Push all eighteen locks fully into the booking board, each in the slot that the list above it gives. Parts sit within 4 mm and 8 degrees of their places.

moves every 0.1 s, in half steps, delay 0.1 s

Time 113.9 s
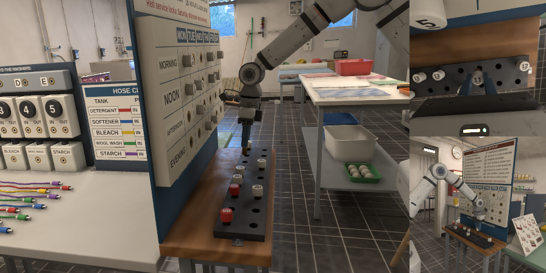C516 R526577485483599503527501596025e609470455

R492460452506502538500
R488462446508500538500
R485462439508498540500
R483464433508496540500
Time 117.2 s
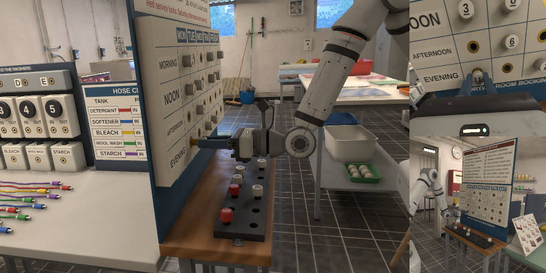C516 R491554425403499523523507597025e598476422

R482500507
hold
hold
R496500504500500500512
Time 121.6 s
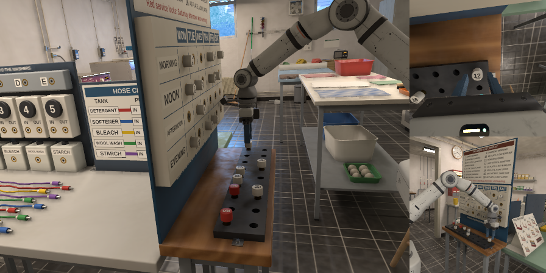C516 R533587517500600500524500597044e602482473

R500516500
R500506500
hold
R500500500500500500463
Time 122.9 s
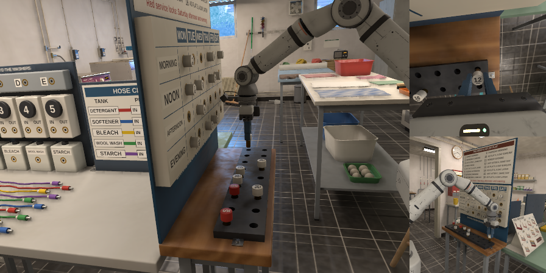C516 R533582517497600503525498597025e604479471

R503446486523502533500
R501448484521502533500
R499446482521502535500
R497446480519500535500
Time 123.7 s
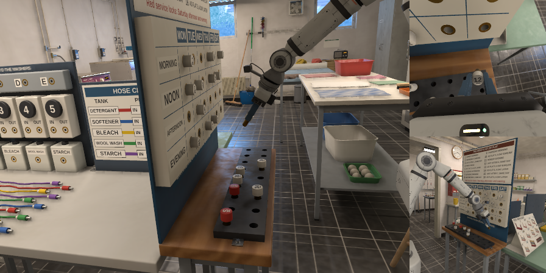C516 R533560510452582531532484593025e628460453

R485452479512498540500
R483452481512496540500
R481454481510494540500
R481456481508494540500
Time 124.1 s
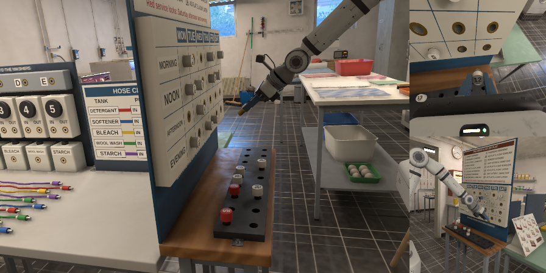C516 R530550505431563537535484592025e635457448

R479460483506494542500
R475464485504492542500
R474468489502492540500
R472472493500490540500
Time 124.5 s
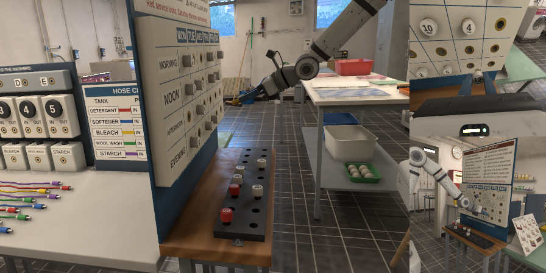C516 R525542502415539535534490594025e636457448

R474478495500490540500
R474488497498490536500
R476492501497492532500
R480496503497494524500
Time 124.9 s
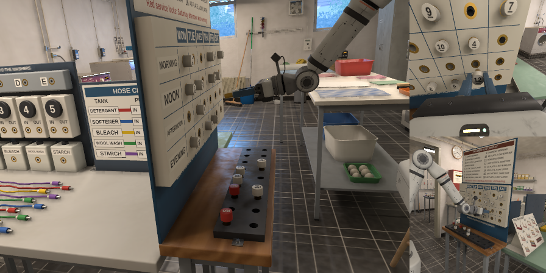C516 R520537500405515529529499596025e630460452

R486500505499494518500
R492500502499496512500
R496500502498498508500
hold
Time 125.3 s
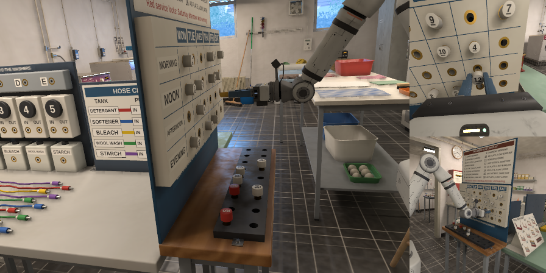C516 R517537501403502525525505597025e623463457

hold
R488502502498498504500
R476502507496496508500
R466504509496496506500
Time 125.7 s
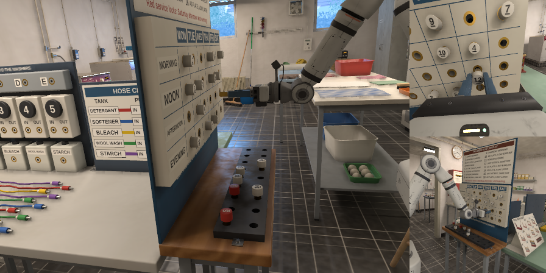C516 R516537501403499524524506597025e622464458

R466500509
R466498507
R466498509
R472498507500500502500
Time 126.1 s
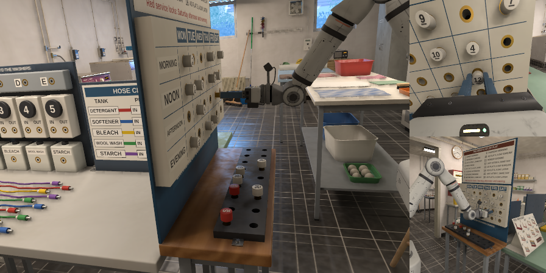C516 R509537503403498522522508597025e617467460

R482498505
hold
R492498502
hold
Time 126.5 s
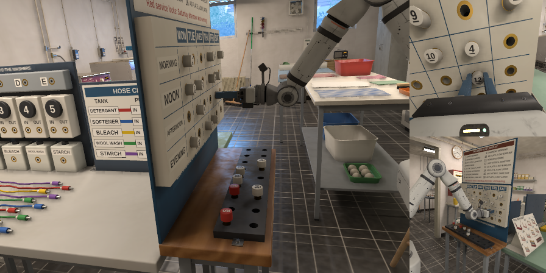C516 R506537504403497522522508597025e615468461

hold
R492500502500500502512
hold
hold
hold
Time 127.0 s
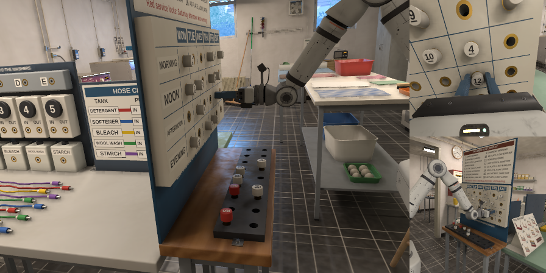C516 R505537504403497522522508597037e614469461

R508498498500502494507
R528500493497506482500
R543500486495510472500
R547500482495510466500
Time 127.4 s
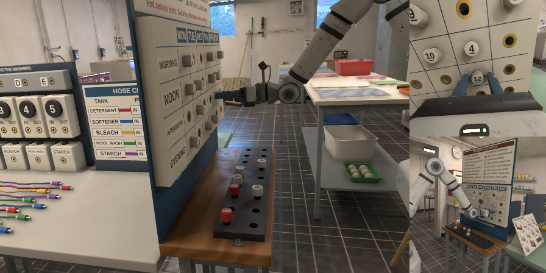C516 R508537503403504525525508596044e617466459

R541508474494508462500
R535516467492506460500
R526522457492504460500
R520528449490502460500
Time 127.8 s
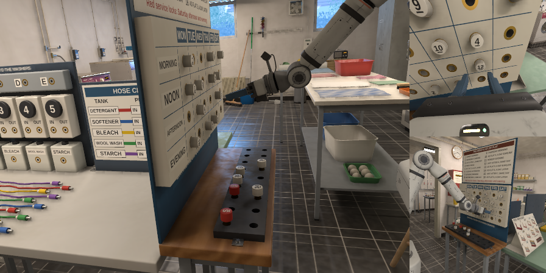C516 R516540498409530529532505595044e629460451

R516534443490500460500
R513538439490498460500
R509540438490496460500
R505544438490494462500
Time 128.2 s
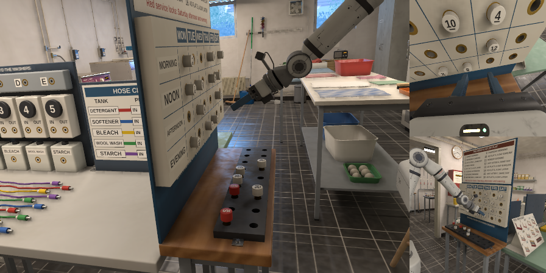C516 R519547486421556527533502594044e634457445

R503546438490494462500
R501548440490494462500
R499548440490494460500
R498548442490494460500
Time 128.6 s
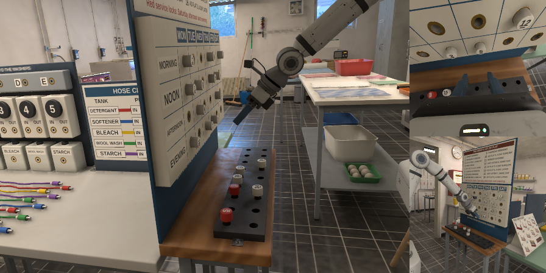C516 R520556474438576520530500596044e631458443

R498548448490494460500
R498550452490494462500
R498550458488496462500
R496550462488496462500
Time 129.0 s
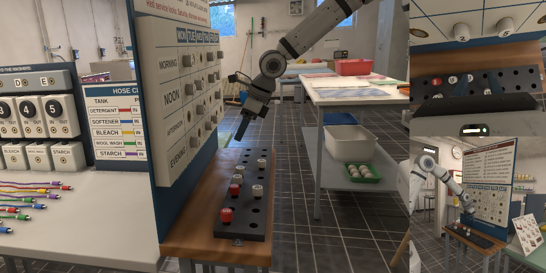C516 R519566464461591512526498597044e621462442

R497548468490496462500
R497548474490498462500
R499544482491500464500
R500538490491500470500
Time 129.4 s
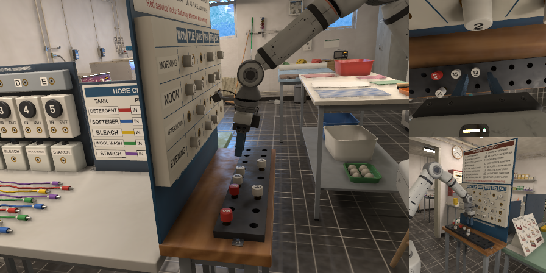C516 R518576458486599505524499597044e607469443

R500526494493500478500
R500514498496500488500
R500506500498502494500
hold
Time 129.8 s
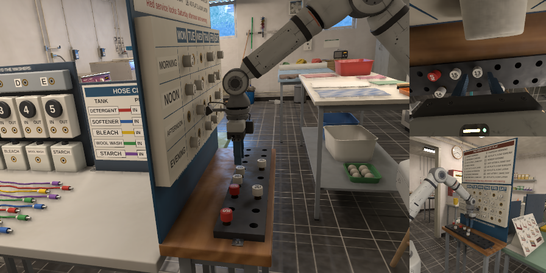C516 R518581457500600500524500597044e598476444

R500500500500500500500
hold
hold
R502522500
R502544498500500500493
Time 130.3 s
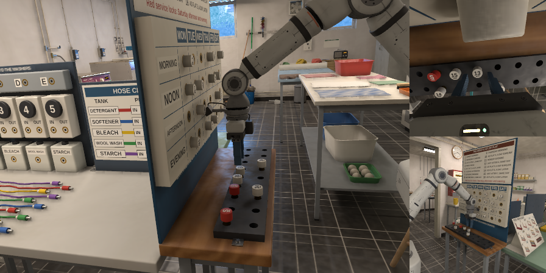C516 R518581457500600500524500597044e598476444

R500548498
R498534500
R500516500
hold
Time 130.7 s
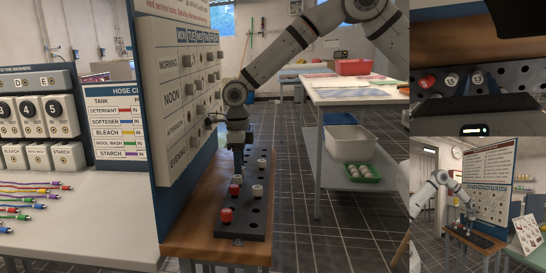C516 R518590456500600500524500597037e594479445

R502500500
R502500500500500500463
hold
hold
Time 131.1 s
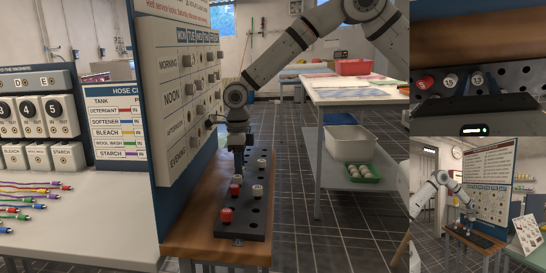C516 R518590456500600500524500597036e594479445

hold
hold
hold
R500494500
R500470500
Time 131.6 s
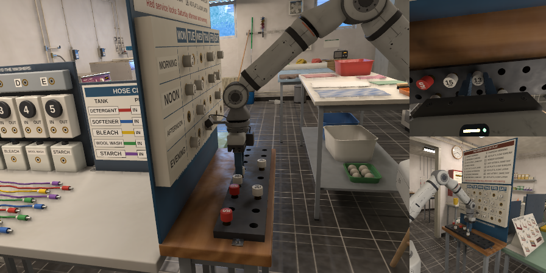C516 R518590456500600500524500597025e594479445

R500444500500500502500
R504430500501500516500
R508432500501500530500
R510432502504500538500
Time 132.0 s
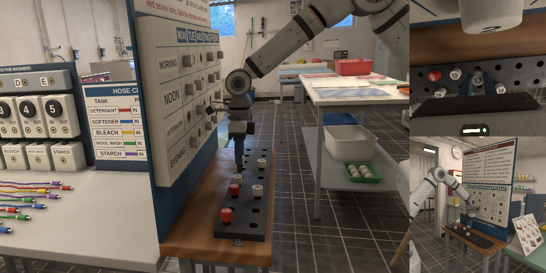C516 R519580456493600500524501597025e599475444

R508430504506500540500
R504426504506502540500
R504424502504502538500
R502422502506502538500
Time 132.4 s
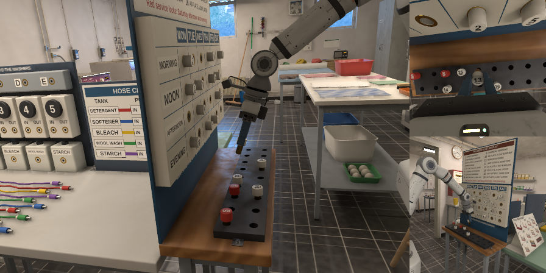C516 R520565457466594504524505597025e617464442

R500422504506500538500
R498420504508500540500
R498418504508502540500
R496418504508502540500
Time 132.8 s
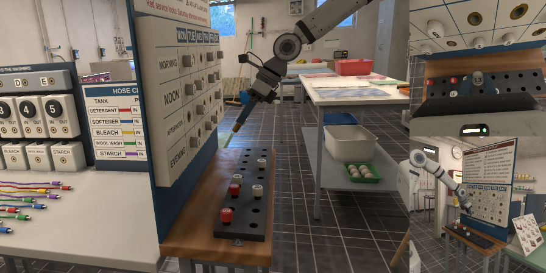C516 R520549458442581508523506597025e633457439

R494418504508502538500
R490420506508502538500
R488420504508502538500
R488422504508502540500
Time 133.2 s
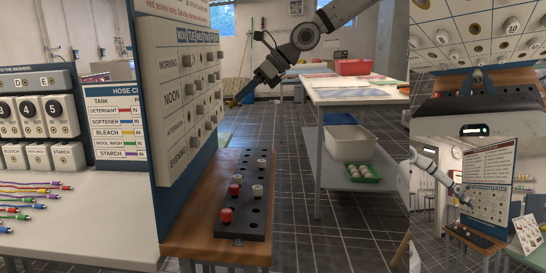C516 R519532458423562513522507597025e645454437

R486422507510502540500
R484426509510504538500
R480428509510504538500
R476434509510504540500
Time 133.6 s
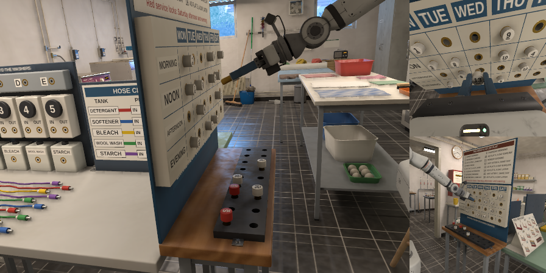C516 R516517460409538517522507597025e651454436

R474440507510504538500
R474454507509504534500
R474466507509504530500
R478482507507504524500
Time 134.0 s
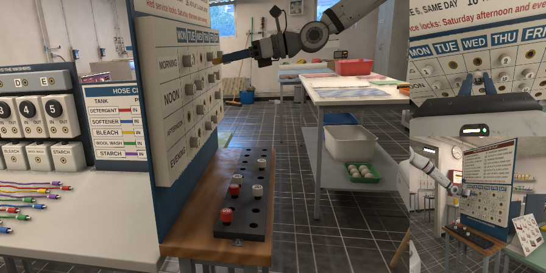C516 R511506461403513522522506597025e649454436

R480492505505504518500
R488498503504502512500
R494498500502502508500
R498500500
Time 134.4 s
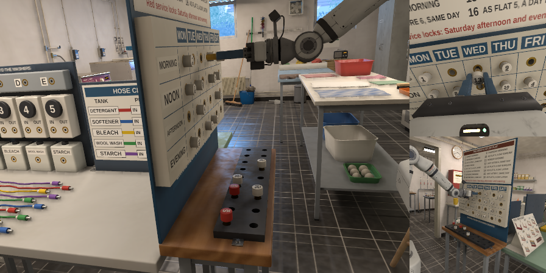C516 R507504462403501524524505597025e643455437

hold
hold
hold
R490500502500498502500
R480502505500498504500
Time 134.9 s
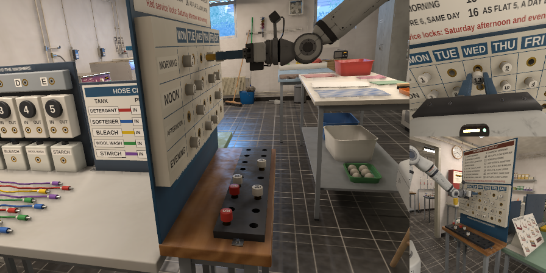C516 R507504462403500524524506597025e642455437

R468502509
R466500509
R466500509
R466500509
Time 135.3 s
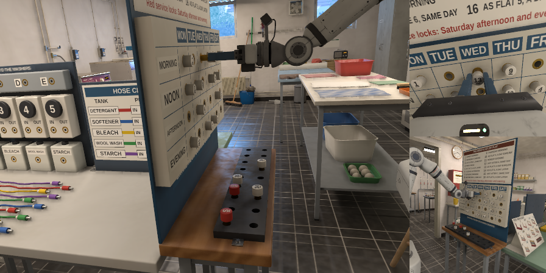C516 R501504464403499524523506597025e637456438

R472500507
R482500505
hold
R496500502
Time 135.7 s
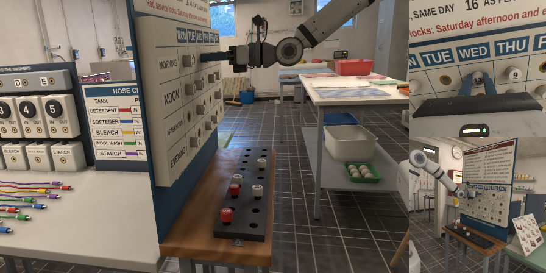C516 R496504465403499523523506597025e632457439

hold
hold
R496500502500500500512
hold
hold
